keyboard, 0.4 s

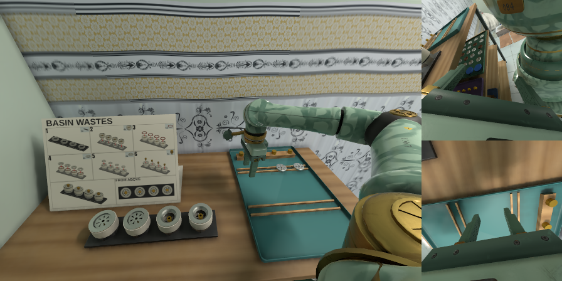R 138 418 465, 0 100 -1, -14 1 99, 52. L -142 523 9, 84 45 30, -6 63 -77, 110. Base. Head -43 33. Camera 504, 0 54 84, 100 0 0

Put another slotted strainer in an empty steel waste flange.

R> d79 f17 w41 e2
